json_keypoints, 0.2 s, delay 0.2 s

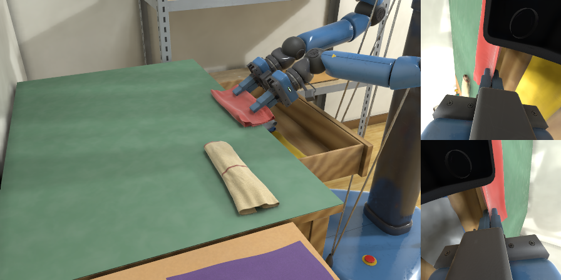R 432 -199 814, 84 -1 -55, 55 -1 84, 7. L 434 -71 814, 84 0 -54, -54 1 -84, 7. Base. Camera 917 842 1312, -30 -81 -50, -93 36 -2
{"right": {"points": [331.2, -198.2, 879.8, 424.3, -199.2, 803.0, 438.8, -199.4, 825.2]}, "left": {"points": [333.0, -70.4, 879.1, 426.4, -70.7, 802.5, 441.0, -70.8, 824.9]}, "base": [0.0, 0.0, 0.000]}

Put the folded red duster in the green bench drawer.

{"right": {"points": [334.7, -197.1, 910.8, 422.8, -198.6, 828.5, 437.7, -198.9, 848.1]}, "left": {"points": [337.0, -66.9, 911.2, 424.6, -69.0, 828.2, 439.9, -69.3, 848.2]}, "base": [0.0, 0.2, 0.000]}
